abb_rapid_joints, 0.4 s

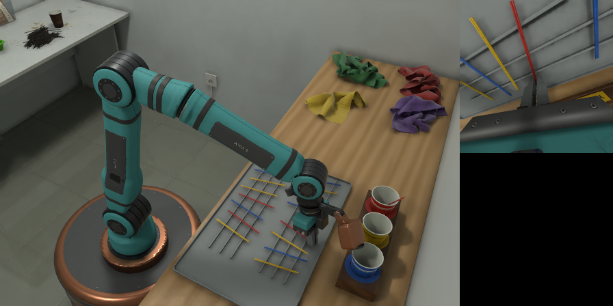R joints -31 5 109 -6 55 25, 635 330 22, 20 3 -98, -16 99 -1, 5. Camera 1030 -277 977, -59 46 -67, 61 79 0
MoveAbsJ [-31.4,5.2,109.1,-5.7,54.9,24.8], vmax, fine, tool0;
g_MoveTo 4.6;

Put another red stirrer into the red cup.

MoveAbsJ [-34.0,3.8,104.8,-9.0,55.3,27.8], vmax, fine, tool0;
g_MoveTo 6.6;
